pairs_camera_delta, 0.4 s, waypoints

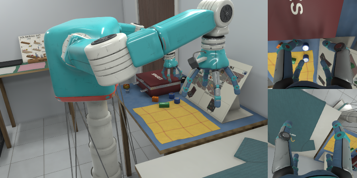R 216 9 672, 7 93 37, 5 -38 92, 126, tips 0 -73 123, 72 0 123, 0 72 123, -72 0 123. L 235 -68 1459, 18 91 37, 43 -41 80, 74, tips 0 44 123, 44 0 124, 0 -43 123, -43 0 123. Base. Camera 620, -7 -92 -37

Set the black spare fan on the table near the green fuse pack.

R: position x=+0 y=+0 z=+0 | L: position x=+61 y=-51 z=+115 rotation rx=-3.8 ry=-23.0 rz=-9.8 grip=+1 thumb thumb_x=+0 thumb_y=+0 thumb_z=+0 index index_x=+0 index_y=+0 index_z=+0 middle middle_x=+0 middle_y=+0 middle_z=+0 ring ring_x=+0 ring_y=+0 ring_z=+0 | base forward=+0 left=+0 turn_left=+0.0
